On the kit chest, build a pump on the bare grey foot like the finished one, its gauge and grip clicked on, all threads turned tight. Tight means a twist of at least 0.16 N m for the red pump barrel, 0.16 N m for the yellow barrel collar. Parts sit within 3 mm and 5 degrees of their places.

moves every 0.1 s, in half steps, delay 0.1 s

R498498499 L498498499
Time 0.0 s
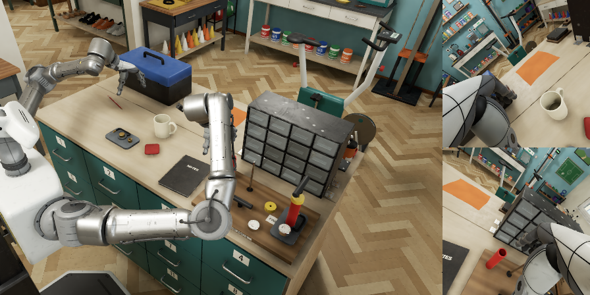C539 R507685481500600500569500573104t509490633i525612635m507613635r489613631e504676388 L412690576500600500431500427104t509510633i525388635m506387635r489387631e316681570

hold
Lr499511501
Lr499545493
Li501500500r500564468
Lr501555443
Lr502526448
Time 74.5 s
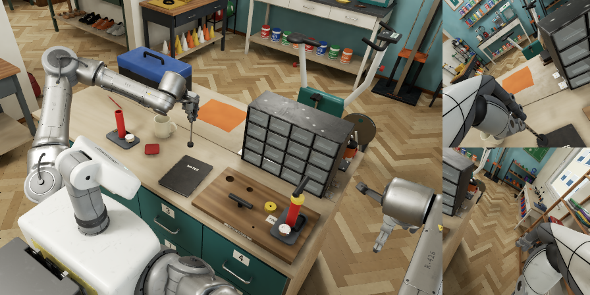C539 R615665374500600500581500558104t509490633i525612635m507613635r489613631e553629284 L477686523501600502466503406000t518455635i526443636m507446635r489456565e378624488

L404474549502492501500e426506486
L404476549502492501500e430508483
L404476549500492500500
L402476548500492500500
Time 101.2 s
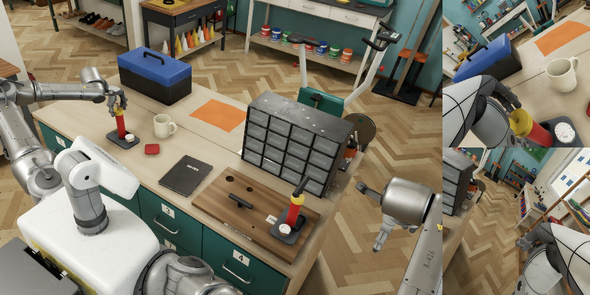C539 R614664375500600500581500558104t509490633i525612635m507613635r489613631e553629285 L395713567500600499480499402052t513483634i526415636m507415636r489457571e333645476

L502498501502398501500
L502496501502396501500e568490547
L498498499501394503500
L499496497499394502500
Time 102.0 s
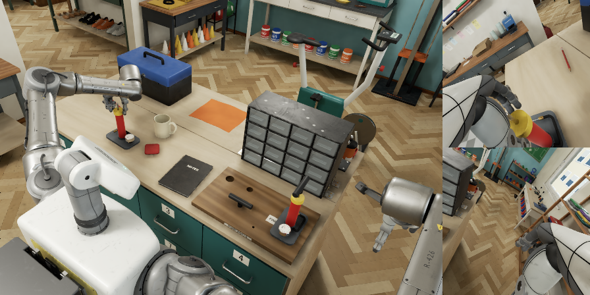C539 R614665375500600500581500558104t509490633i525612635m507613635r489613631e553629284 L396713567501600501596499472052t513483634i526415636m507415636r489457571e360643492

L500498496497394501500t500496500e615518536
L500500496497398501500t501486498i499507499m500507498r500500498e620514525
L502496496499420502500t500498500i500502500m500503500r500500501
L502494496499444502500t500491499i500505499m500504499r500500499e575528513
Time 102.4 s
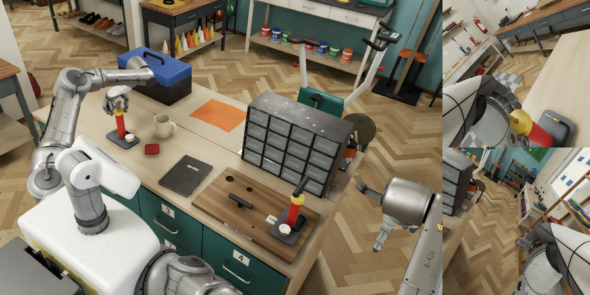C539 R615665375500600500581500558104t509490633i525612635m507613635r489613631e553629284 L396713567500600501586500551041t514477634i525420635m507420634r489457570e386646499

L497498496498470499500t499503501i500499500m500499501r500500501
hold
Lt499504500i500499500
Lt500499500i500502500m500502500
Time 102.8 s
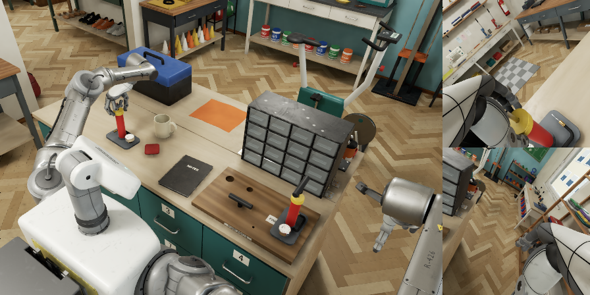C539 R614664374500600500581500558104t509490633i525612635m507613635r489613631e553629284 L396713567500600500578500562044t514479634i525419635m507419635r489457571e391648500

Li500505500m500505500
Lt500499500m500505500
L499498497t500499500i500501500m500501500
Lt501487498i499505499m500505498r500500499
Lt502475494i499510498m500510496r500500497
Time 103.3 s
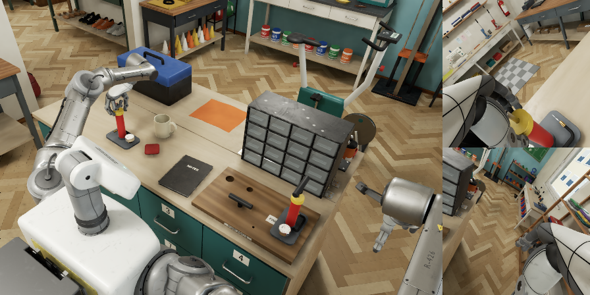C539 R614665375500600500581500558104t509490633i525612635m507613635r489613631e553629284 L396713567500600500579500562040t514478634i526421636m507422636r489457571e391648500

L498498499500506500500t503469491i498515497m500514495
L496498498500524500500t502475493i499513497m500512496r500500497
L496498498502548501500t501480495i499512498m500510497r500500497
L496498500503576499500t501481495i499511497r500500497e441456482
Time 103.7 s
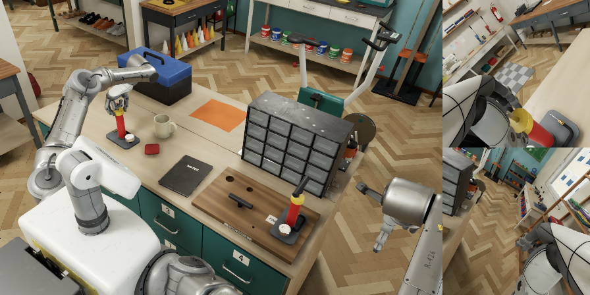C539 R615665375500600500581500558104t509490633i525612635m507613635r489613631e553629284 L396713567499600500589501546037t514475634i526421635m507422635r489457567e386645498

L496498500501596498500t501478494i499512497m500511496r500500497
L496498500501604498500t502475493i499514497m500512496r500499497
L495498502501604498500t502472491i498515496m500513495r500499497e409474467
L496498503501604498500t502472492r500499497
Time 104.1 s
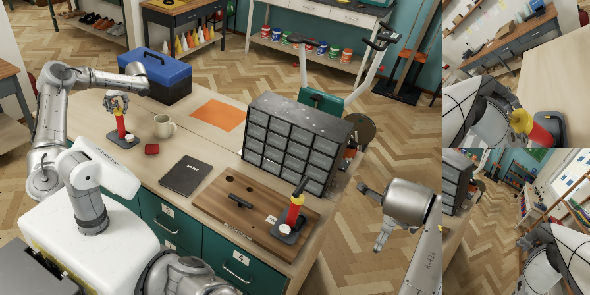C539 R615665374500600500581500559104t509490633i525612635m507613635r489613631e553629284 L396713567499600500598501482037t514476634i526422635m507423635r489456564e372638494

L497498501501604498500t502471491i498514497
L497500501501604498500t502471491m499512496r500499498e405504457
L497500501499604497500t502471491
L499498502499606497500t502471491r500498499
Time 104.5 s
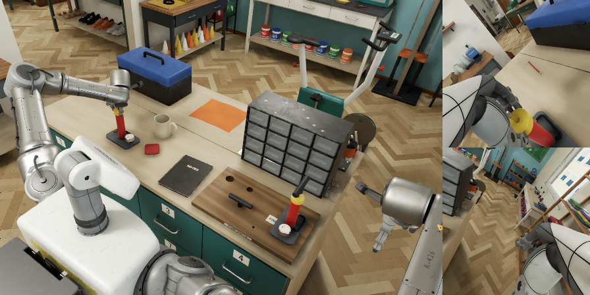C539 R614664374500600500581500559104t509490633i525612635m507613635r489613631e553629285 L396713567499600499547500412037t514475634i525422635m506423635r489455561e347637483

L499500502501604498500t502472491
L500500500501600498500t502472491e448510466
L500500500499596497500t502472491
L500500500499588497500t502472491
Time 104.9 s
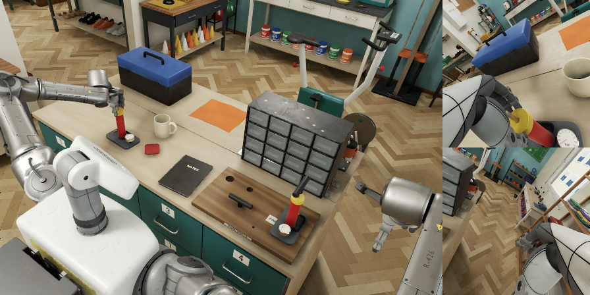C539 R614664375500600500581500559104t509490633i525612635m507613635r489613631e553629285 L395714567499600499473499404037t514476634i525422635m506424634r489453560e335640475

L500498500501580498500t501472491
L500498500500576500500t501471492e507516513
L502500501500576500500t501471492e514532525
L503500499498576499500t501471492e522540535
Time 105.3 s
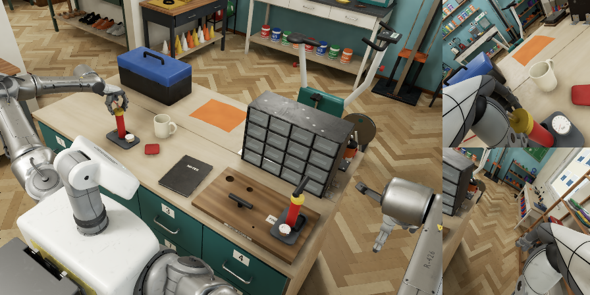C539 R614665374500600500581500558104t509490633i525612635m507613635r489613631e553629285 L395714568500600501424500435037t514476634i525423635m506424634r489453560e335644477

L501500498497584501500t501471491
L501500498497596501500t501470491m500511497
L504500497498594499500t501471491
L502500496498574499500t501471491
